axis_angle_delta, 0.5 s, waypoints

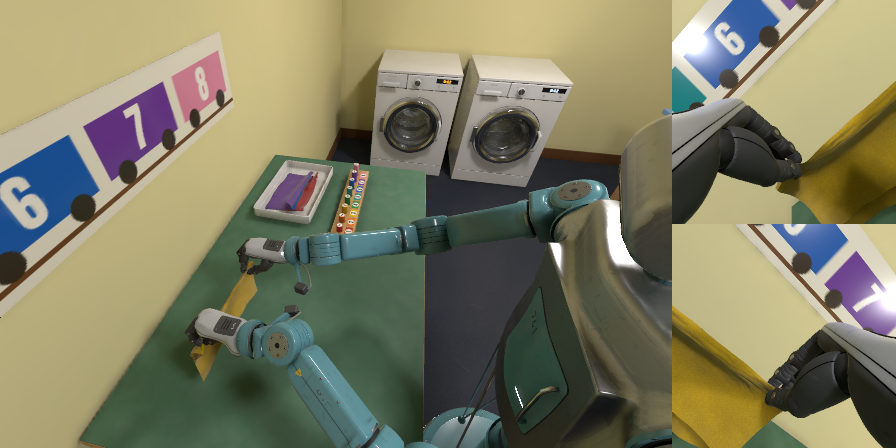R 758 -103 195, 57 -1 -82, 82 -1 57, 0, tips 15 35 125, 21 49 125, 4 51 125. L 760 91 197, 57 -1 -82, -82 1 -57, 0, tips 15 -39 125, 23 -50 125, 5 -49 126. Base. Camera 420 374 818, 17 -73 -66, -97 -24 1

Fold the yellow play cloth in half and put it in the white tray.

right position: 0.1 0.1 -0.1; rotation: 0.37 -0.93 -0.01 0.1; thumb: 0.1 1.5 -0.5; index: -0.1 -0.8 -0.4; middle: 0.0 -0.4 -0.2
left position: 0.1 0.1 0.0; rotation: 0.04 -0.88 0.47 0.1; thumb: 0.2 -1.8 -0.6; index: -0.3 1.1 -0.5; middle: 0.0 0.5 -0.2
base: 0.0 0.0 0.0
